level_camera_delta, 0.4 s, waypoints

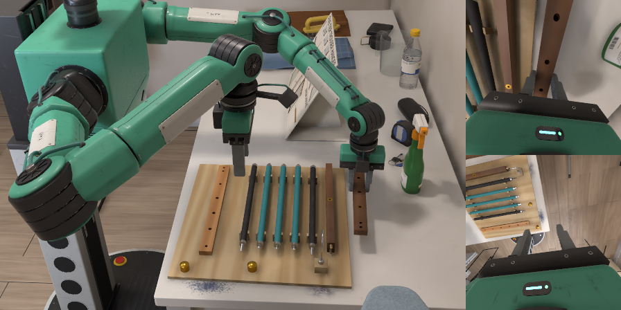R -15 620 886, 0 100 0, -11 0 -99, 55. L 288 951 1212, -1 100 -1, 99 1 -15, 32. Base. Camera 1757, -3 57 82, 100 5 0

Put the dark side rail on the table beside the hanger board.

R500500501499501500500 L521536498501497499470 B500500500
